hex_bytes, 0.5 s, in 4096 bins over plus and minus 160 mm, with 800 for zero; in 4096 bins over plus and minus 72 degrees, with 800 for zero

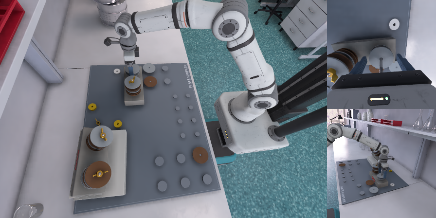R -110 596 548, 0 100 1, -13 -1 99, 88. Base. Camera 710, 9 89 45, 99 -10 0

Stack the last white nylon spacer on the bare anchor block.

AC59C38068007FF80E829800800800
